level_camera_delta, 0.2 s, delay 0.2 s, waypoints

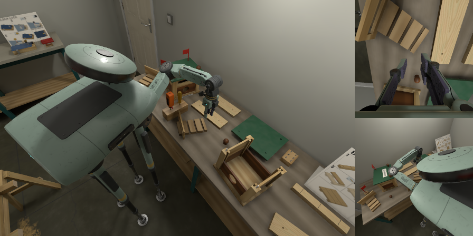R 193 783 695, 1 100 0, 73 -1 68, 32. Base. Camera 957, 0 76 65, 100 0 0

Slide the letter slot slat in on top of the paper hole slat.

R400523502500541501500 B500500500
